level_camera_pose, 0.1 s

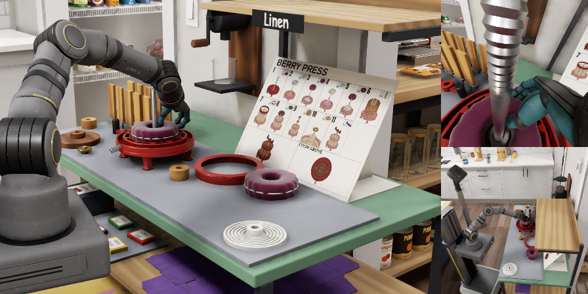R -141 464 1675, -43 83 34, 74 11 66, 42, tips 12 12 104, 18 66 105, 3 66 105. Base. Camera 558, 0 30 95, 100 0 0
R465616669457583534574511566042t500500500i500500500m500500500 B500500500

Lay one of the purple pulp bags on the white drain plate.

R465611668457583534574511566050t501493500m500503501
